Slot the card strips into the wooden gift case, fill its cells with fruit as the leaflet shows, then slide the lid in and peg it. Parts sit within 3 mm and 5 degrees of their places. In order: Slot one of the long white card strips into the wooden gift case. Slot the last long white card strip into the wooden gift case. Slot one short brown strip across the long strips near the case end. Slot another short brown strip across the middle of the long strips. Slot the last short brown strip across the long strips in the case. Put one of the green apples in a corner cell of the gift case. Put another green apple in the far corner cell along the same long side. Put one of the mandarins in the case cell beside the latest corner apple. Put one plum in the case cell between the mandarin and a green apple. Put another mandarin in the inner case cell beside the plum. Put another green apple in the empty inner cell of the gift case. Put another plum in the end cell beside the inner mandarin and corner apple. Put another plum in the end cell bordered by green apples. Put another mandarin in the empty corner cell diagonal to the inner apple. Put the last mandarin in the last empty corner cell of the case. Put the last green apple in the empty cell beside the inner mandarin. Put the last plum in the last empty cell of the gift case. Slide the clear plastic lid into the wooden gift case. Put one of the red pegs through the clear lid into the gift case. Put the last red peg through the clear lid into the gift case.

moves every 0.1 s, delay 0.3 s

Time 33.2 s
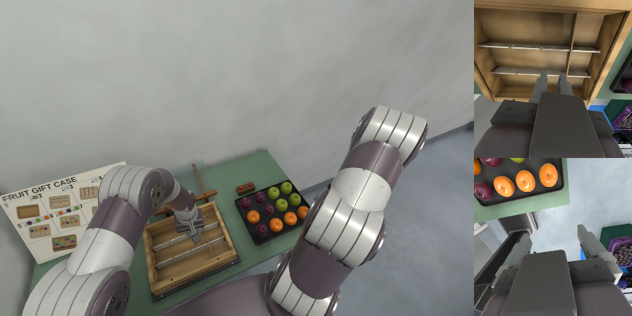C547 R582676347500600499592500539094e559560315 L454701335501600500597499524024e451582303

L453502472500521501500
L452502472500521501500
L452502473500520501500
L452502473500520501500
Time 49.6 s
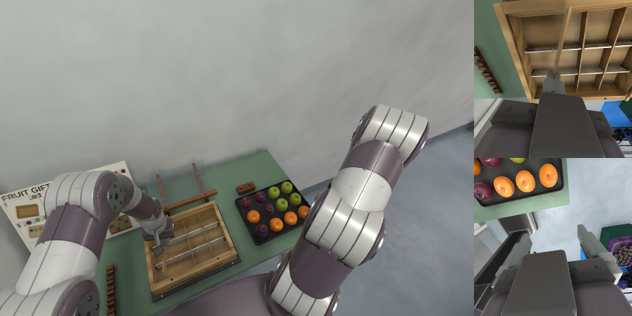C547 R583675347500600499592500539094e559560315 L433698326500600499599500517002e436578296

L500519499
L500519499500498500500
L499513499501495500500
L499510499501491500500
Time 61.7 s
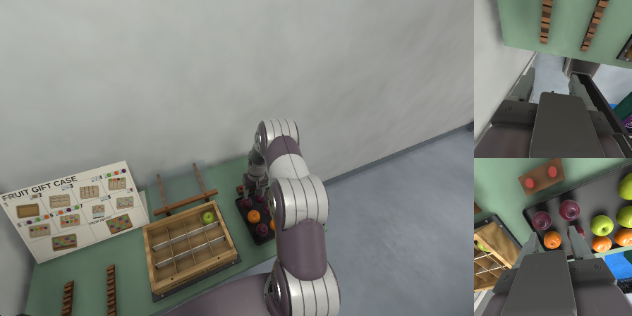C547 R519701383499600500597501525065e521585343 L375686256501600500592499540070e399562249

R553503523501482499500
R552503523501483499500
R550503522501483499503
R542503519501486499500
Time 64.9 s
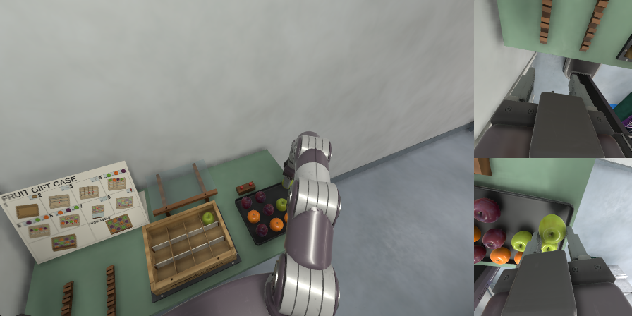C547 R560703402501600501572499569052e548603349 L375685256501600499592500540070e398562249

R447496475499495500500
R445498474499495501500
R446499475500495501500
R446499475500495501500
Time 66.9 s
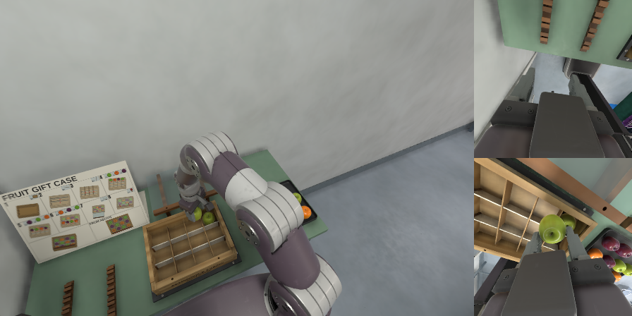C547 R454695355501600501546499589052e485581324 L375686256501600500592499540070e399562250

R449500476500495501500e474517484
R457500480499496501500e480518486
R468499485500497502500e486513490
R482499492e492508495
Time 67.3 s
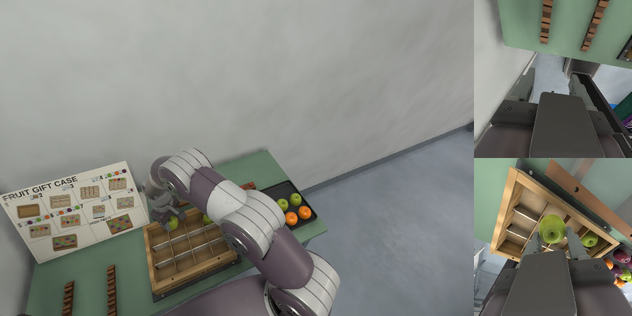C547 R432695345501600501540499592052e473586317 L376686257501600500592499540070e400563250

R494499497e496504499
Re499502501
hold
R501499499500500500500
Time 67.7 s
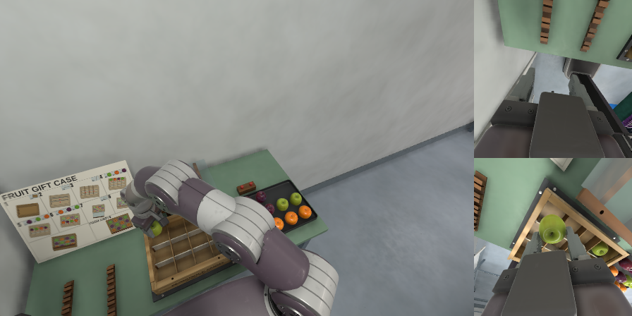C547 R421695340500600500536500593052e467591313 L376685257501600500592499540070e401562250

hold
R501505499
R502516500
R502528500
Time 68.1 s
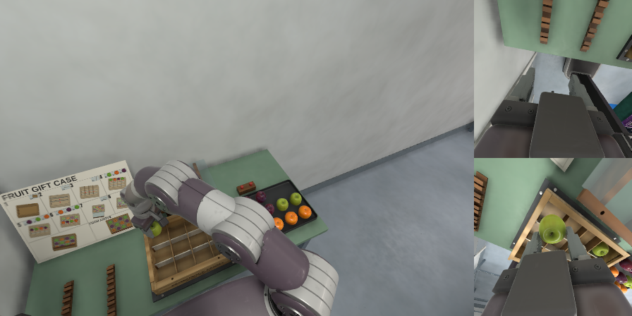C547 R420695340499600500536500593052e467591313 L376685257501600500592499540070e400562250

R502535500500500500500
R501532500
R501524500
R501513499
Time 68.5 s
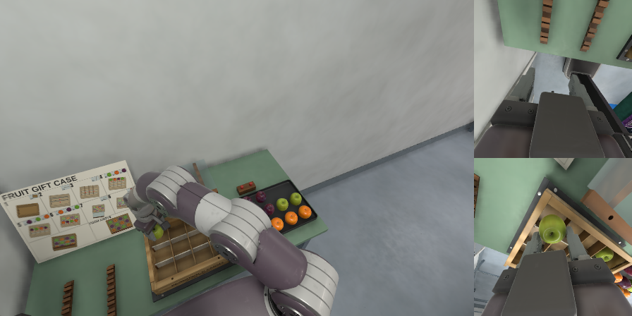C547 R421703340500600500536500593052e465596314 L376685257501600500592499540070e400562250

R501505499
R501500500500500500510
R501499500500500500505
hold
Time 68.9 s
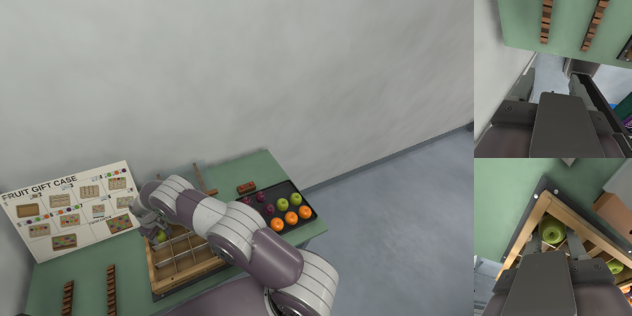C547 R421713340500600500536500593052e464605314 L376685257501600500592499540070e400562249

hold
hold
hold
R501491499
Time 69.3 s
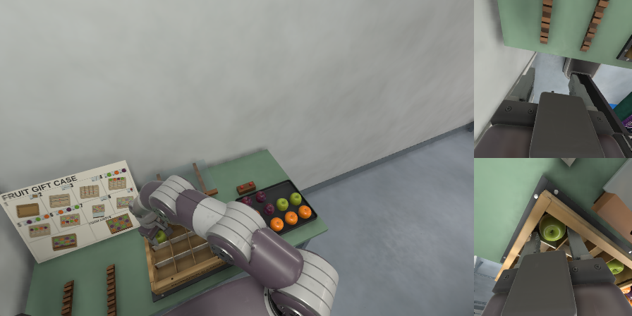C547 R421713340500600500536500593056e464606315 L376685257501600500592499540070e400562250

R501477499
R510468502500501500500
R526467506
R542476510499502500503
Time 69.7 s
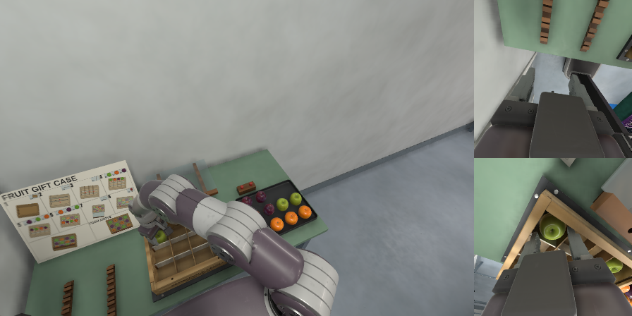C547 R421710340500600500536500593057e464605314 L376685257501600500592499540070e400562249

R552489512499503500500
R558499514500503499500
R559503514500503499500
R559502514500503499503
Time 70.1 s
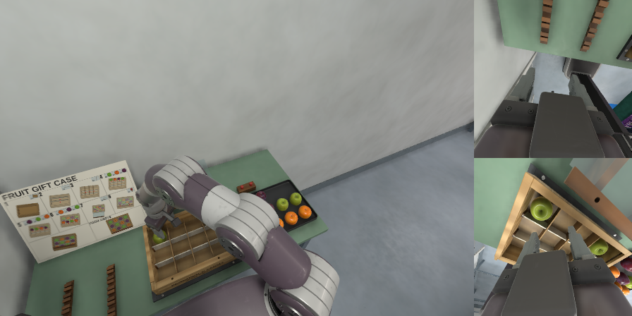C547 R432699343499600500538501592060e470591316 L376685257501600500592499540070e400562250

R559502514500503499500
R559502514500503499500
R559503514500504499500
R559503515500504499503
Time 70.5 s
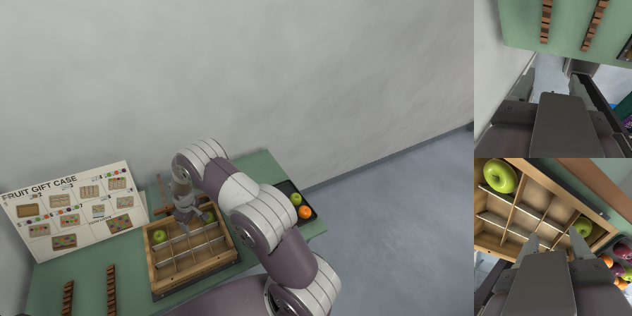C547 R455700349499600500542501591063e481584322 L376685257501600500592499540070e400562249

R559503514500503499500
R559502514501503499500
R558502514501503499500
R558503515500503499504
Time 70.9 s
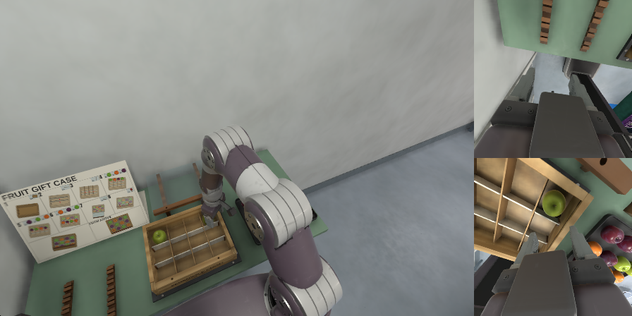C547 R478702356499600499546501589066e493581329 L375685257501600500592499540070e400562249

R557503514500503499500
R552502513
R542502510501502499500
R528501506
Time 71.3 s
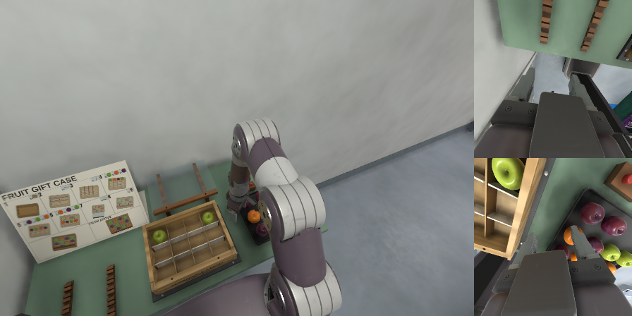C547 R501703362499600500550501587070e508580336 L375685257501600500592499540070e400562249

R514500502500501499500
hold
hold
hold
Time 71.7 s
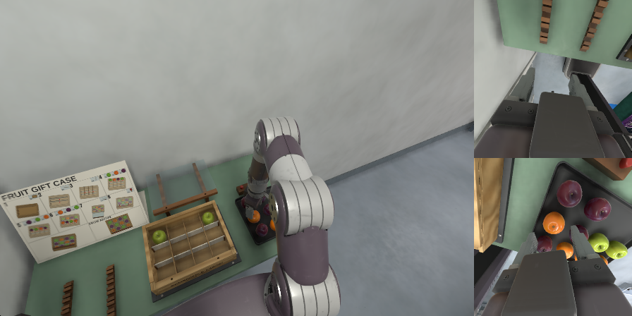C547 R516703366499600500552500585070e520581339 L375685256501600500592499540070e399562249

R501508499
R501517499
R500522499
R500523499
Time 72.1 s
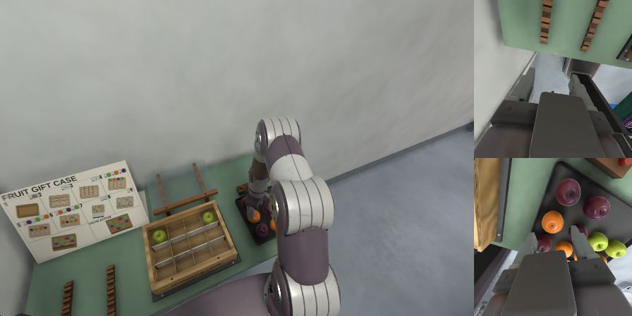C547 R516704366500600500552500585070e521581339 L375685257501600500592499540070e400562249

R500522499
R500517499
R500510499
hold
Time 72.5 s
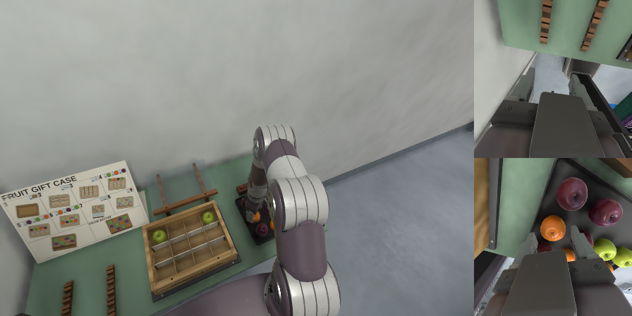C547 R516713366500600500552500585070e520588342 L375685257501600500592499540070e400562249

hold
R501499499500500500479
hold
hold
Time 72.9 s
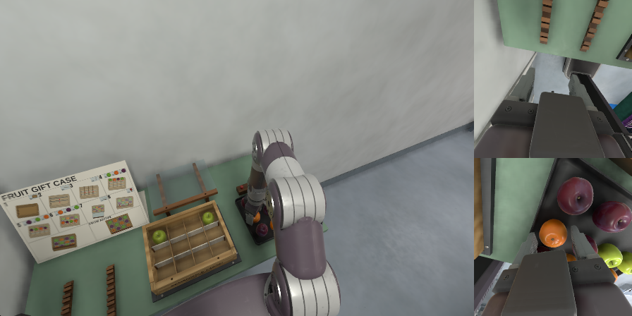C547 R516717366500600500552500585070e520593343 L375685256501600500592499540070e400562249

hold
R501497499
R500487499
R500473499
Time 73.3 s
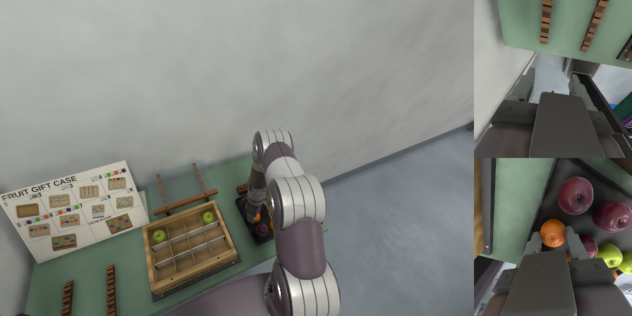C547 R516717366500600500552500585052e520593343 L375685256501600500592499540070e400562249

R498459499
R493453497500501500500
R479460494500502500500
R464472492499503500500
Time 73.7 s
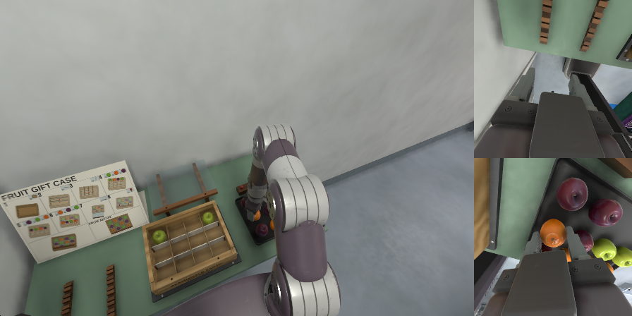C547 R516710365500600500552500585052e520588341 L375685256501600500592499540070e400562249

R453486490499504500500
R448495489500505500500
R447500488500505501500
R447500488500505501500
